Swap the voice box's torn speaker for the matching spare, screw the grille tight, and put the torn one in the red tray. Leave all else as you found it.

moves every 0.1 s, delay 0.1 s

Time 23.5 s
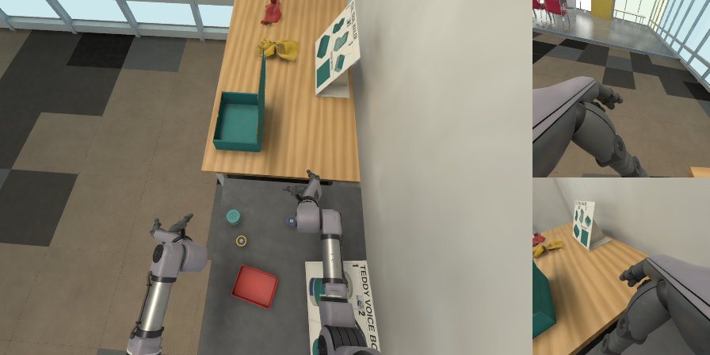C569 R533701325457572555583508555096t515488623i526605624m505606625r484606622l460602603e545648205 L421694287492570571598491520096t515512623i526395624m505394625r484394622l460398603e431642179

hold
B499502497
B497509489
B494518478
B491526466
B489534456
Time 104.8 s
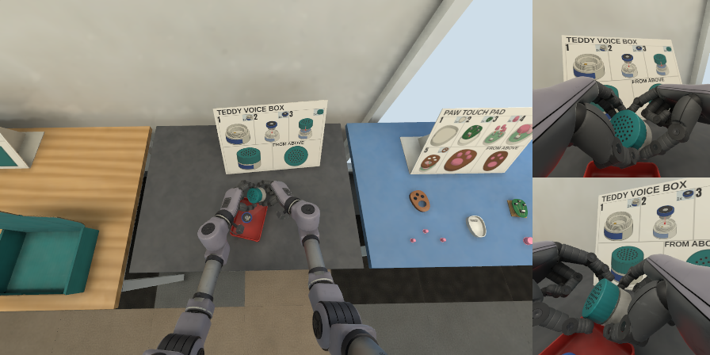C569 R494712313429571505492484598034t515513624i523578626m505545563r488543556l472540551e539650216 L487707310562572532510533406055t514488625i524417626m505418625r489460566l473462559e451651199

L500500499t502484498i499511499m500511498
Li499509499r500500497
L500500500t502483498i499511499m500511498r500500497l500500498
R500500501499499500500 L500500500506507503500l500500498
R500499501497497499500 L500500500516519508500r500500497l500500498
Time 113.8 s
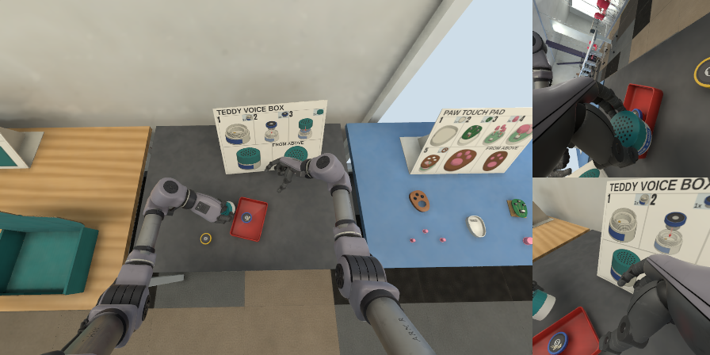C569 R503695327446576464459513590053t515500624i525593626m505543574r489540566l473538559e549641246 L453707300537587532425508565051t514487624i523421625m505421626r488457556l472460551e413646231

L463499477491486507500
L463499475490485507500
L464500474490485507500
L464501473490486507500
L468501473490486506500
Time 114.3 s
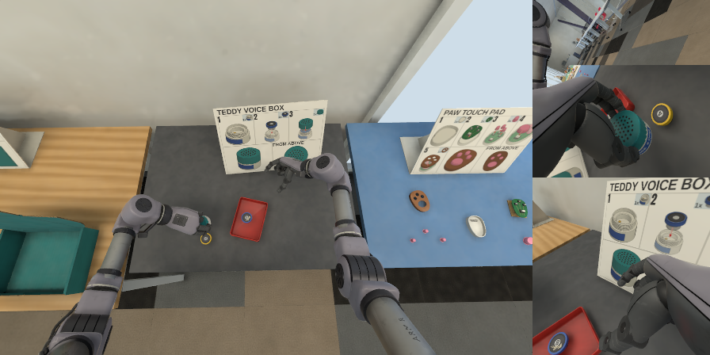C569 R507696322445576464459513590053t515500624i525593626m505543574r489540566l473538559e553642241 L436708282517596523409507541051t515487625i523421625m505421626r488457556l472460551e401643211

L469501471490486506500
L472502470490486505500
L475503471489486505500
L478509473490487505500
L482515478492490504500
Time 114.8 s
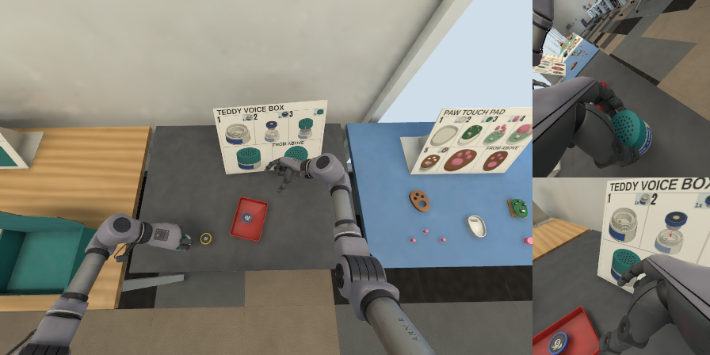C569 R507696322445576464459513590053t515500624i525593626m505543574r489540566l473538559e553642241 L420710266503600506401502515051t515487625i523421625m505421626r488457556l472460551e388634199

L490519486495494502500
L496521494
L500521499
L500519500t501485498i500507499m500508498
L500511500t500494500i500503500m500503500
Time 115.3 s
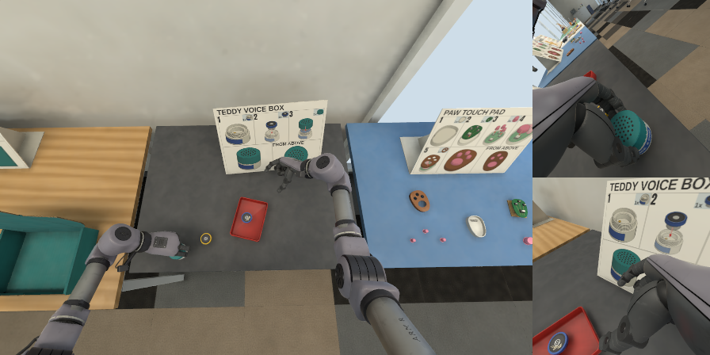C569 R507696322446576464459513590053t515500624i525593626m505543574r489540566l473538559e553642241 L416720260500600500400500507051t515487625i523421625m505421626r488457556l472460551e389634197

L499504501500499501500t500501500i500499500m500499500
hold
L500500500500499500500i500499500m500499500
Lt500501500i500499500m500499500
Lt500502500i500497500m500497500
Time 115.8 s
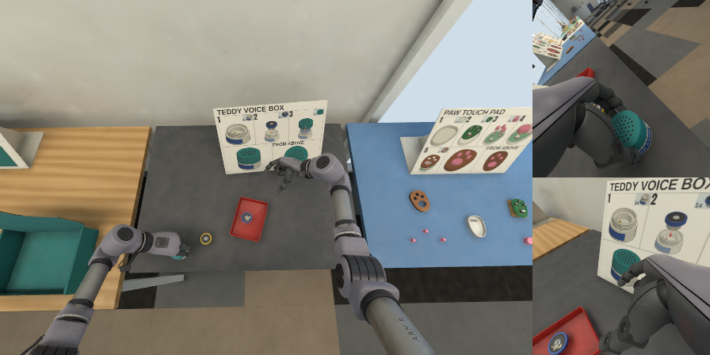C569 R507696322446576464459513590053t515500624i525593626m505543574r489540566l473538559e553642241 L416722261500600500400500506055t515489625i524419626m505419626r488457556l472460551e391636198

Lt500506500i501494500m500494500r500501502l500501502
Lt500508500i501491500m500491500r500502506l500501504
Lt500508500i501492500m500491500r500503507l500501504
R502499499t500497500i500503500 L500495500r500502506l500501505
R505496498t500494500i501506500 L500484500t500502500r500500504l500501504
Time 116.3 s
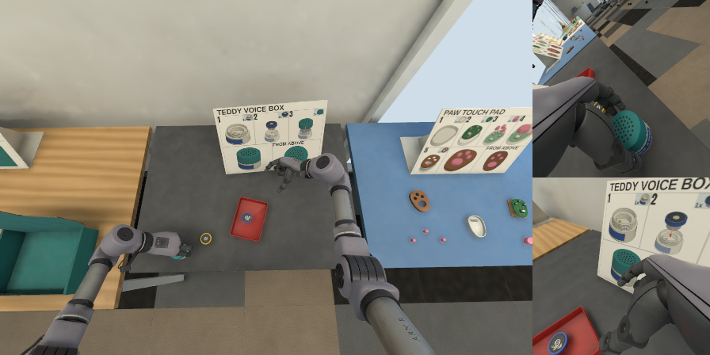C569 R507696322446576464459513590053t515500624i525593626m505543574r489540566l473538559e553642241 L416722261500600500400500506074t515498625i524409626m505409626r489460562l473461555e391636198

R508494496t500493500i501507500 L499472499t500503500i500496500m500497500r500500503l500501504
R509493495 L496463498t500506500i501493500m500494500
R509492495 L492459496t500508500i501492500m500492500
R510491495 L487454493
R509492495 L484455491
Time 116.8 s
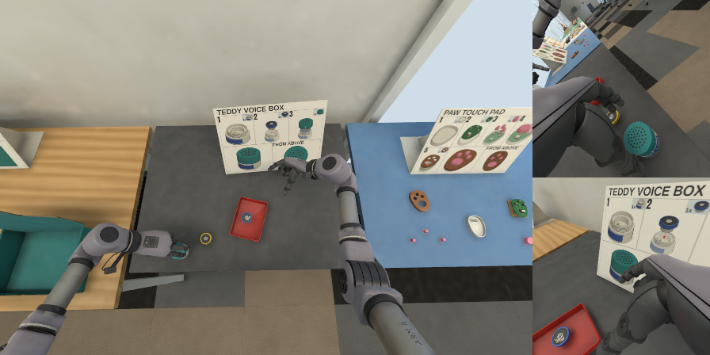C569 R511693320446576464459513590065t515492624i525600626m505543574r489540566l473538559e555643238 L414705259500600500400500506091t515506625i525400626m505401626r489460566l473462560e381626194

R509492495 L484460491i500499500
R510492496 L489472494
R511492496 L495486498
R510492495 L499496499
R509493495
